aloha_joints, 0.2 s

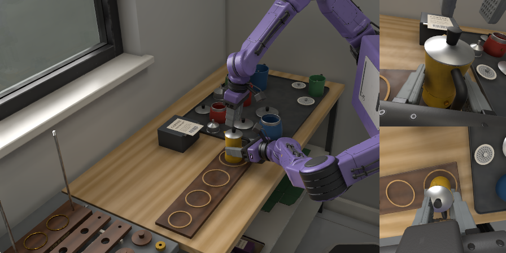R joints 143 3 25 99 -18 -54 86, 524 -120 162, 12 -7 -99, -51 -86 0, 35. L joints 74 22 68 104 -33 54 90, 518 -102 63, 73 -62 -31, -65 -76 0, 54. Torso joints 695. Camera 592 1180 940, 5 -85 -52, -100 -3 -5
[1.300, 0.386, 1.188, 1.817, -0.571, 0.936, 1.567, 0.57, 2.489, 0.053, 0.439, 1.726, -0.323, -0.950, 1.496, 0.37, 0.695]

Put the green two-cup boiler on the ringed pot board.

[1.311, 0.390, 1.190, 1.827, -0.558, 0.947, 1.558, 0.47, 2.541, 0.186, 0.370, 1.799, -0.388, -0.949, 1.428, 0.73, 0.695]
